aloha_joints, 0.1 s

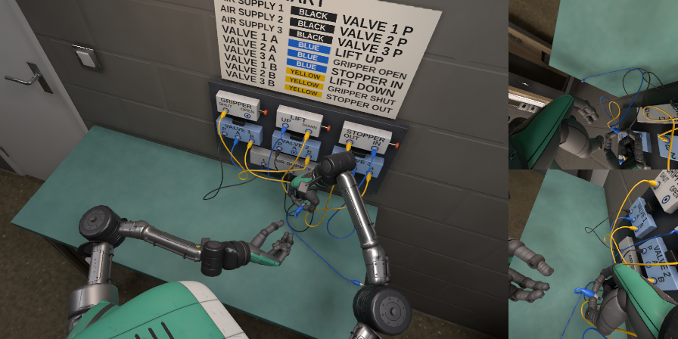R joints 108 28 -70 67 100 -97 -15, 572 -107 226, -27 -19 -94, 45 84 -30, 1, tips 18 36 106, 19 57 107, 6 45 63, -10 43 56, -22 41 51. L joints 97 36 -75 133 44 -61 -81, 479 -76 242, 91 -40 5, 20 56 81, 29, tips 15 -25 124, 23 -69 125, 7 -69 125, -10 -41 66, -21 -39 59. Torso joints 180. Base. Camera 47 -154 1104, 56 21 -80, 34 -94 -1
[1.694, 0.637, -1.314, 2.313, 0.773, -1.060, -1.410, 0.31, 0.015, -0.025, 0.124, 0.023, -0.069, 0.125, 0.007, -0.069, 0.125, -0.010, -0.041, 0.066, -0.021, -0.039, 0.059, 1.890, 0.486, -1.225, 1.168, 1.744, -1.694, -0.256, 0.01, 0.018, 0.036, 0.106, 0.019, 0.057, 0.107, 0.006, 0.045, 0.063, -0.010, 0.043, 0.056, -0.022, 0.041, 0.051, 0.180, 0.000, 0.000, 0.000]

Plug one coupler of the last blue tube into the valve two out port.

[1.656, 0.681, -1.314, 2.297, 0.795, -0.985, -1.438, 0.31, 0.015, -0.025, 0.124, 0.023, -0.069, 0.125, 0.007, -0.070, 0.125, -0.010, -0.041, 0.065, -0.021, -0.039, 0.059, 1.890, 0.484, -1.226, 1.166, 1.743, -1.694, -0.257, 0.00, 0.018, 0.044, 0.101, 0.020, 0.048, 0.103, 0.006, 0.045, 0.063, -0.011, 0.042, 0.056, -0.021, 0.041, 0.052, 0.180, 0.000, 0.000, 0.000]
